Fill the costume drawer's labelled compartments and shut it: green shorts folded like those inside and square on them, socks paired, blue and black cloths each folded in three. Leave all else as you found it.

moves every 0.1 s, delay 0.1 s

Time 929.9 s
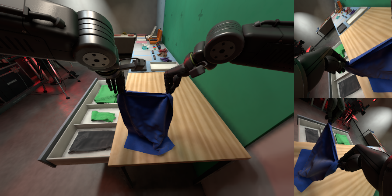C540 R523556327500600500429500571000t513539604i519544606m503541607r490538602l477540592e607518278 L477554324500600500515500401000t514455602i519450607m504469599r490462603l477460592e416494263 E497540

R499501501 L499501501
R499507508 L499507507e499507511
R499515515 L499515515e498514521
R499521522500501499500 L498522522
R498524525500502499500 L498524526
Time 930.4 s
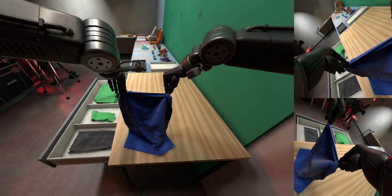C540 R522559331500600500429500571000t513539604i519544606m503541607r490538602l477540592e606518280 L477557328500600500515500401000t514455602i519450607m504469599r490462603l477460592e415496267 E497540

R499525526 L498525526
R499525525501502500500 L498525524
R499525524501502500500 L498525524
R499525525501502500500e490506515 L498525525
R498525525501502500500 L498525526
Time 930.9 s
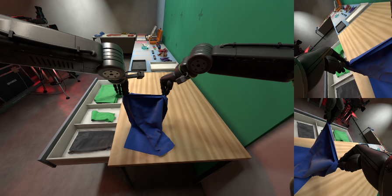C540 R522571343500600499431501573000t513539604i519544606m503541607r490538602l477540592e602522286 L476569340500600500515500401000t514455602i519450608m504469599r489462603l477460592e417502276 E497540

R498526526501502500500 L498525525
R499526525501502500500 L498525525e503523522
R499525525501502500500 L498525525e502526522
R499525525500502500500 L498525525
R498525525500502500500 L498525525
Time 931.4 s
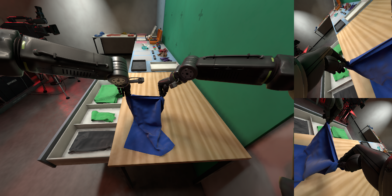C540 R521582355500600500433500575000t513539604i519544606m503541607r490538602l477540592e597526293 L475581352500600500515500401000t514455602i519450608m504469599r489462603l477460592e420510286 E497540

R499525525501503500500 L498525525
R499524525501503500500 L498525524e503528519
R499524524501504500500 L498525524e503530518
R498525524501504500500e482512515 L498525524e506527517
R498525524501504499500 L498524524e510523515
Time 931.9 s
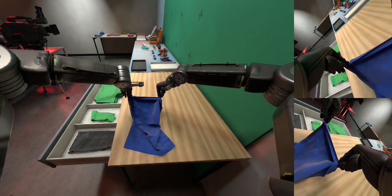C540 R520593365500600500436500577000t513539604i519544606m503541607r490538602l477540592e591533300 L475591362500600500515500401000t514455602i519450608m504469599r489462603l477460592e422521294 E497540

R499524524501504499500 L498524524e512522514
R499524524500504500500 L498524524e513522513
R499525524500504500500 L498524524
R499525524501504500500 L498524525
R499525524501504500500 L498525525e510534512
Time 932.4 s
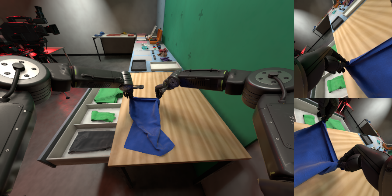C540 R519606377500600499441501581000t513539604i519544606m503541607r490538602l477540592e583539306 L474603374500600500515500401000t514455602i519450608m504469599r489462603l477460592e427531300 E497540

R499524524501504500500 L498525524e511536512
R499524523501504500500 L498525523
R499523519501504499500 L498524519
R500522515501504499500 L499524514e511533507
R500522512501504500500 L499524511e510531505
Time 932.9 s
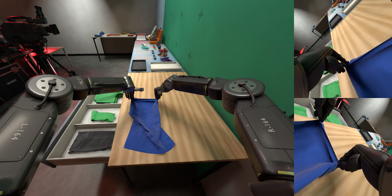C540 R519617388500600500446500584000t513539604i519544606m503541607r490538602l477540592e575549310 L473615385500600500515500401000t514455602i519450608m504469599r489462603l477460592e432545304 E497540

R499521511501504500500 L499525510e513527504
R499521510500504500500 L499525510
R500520509500504500500 L499524510
R500513506t505531478i496479488m502484490 L499516506
R500506502
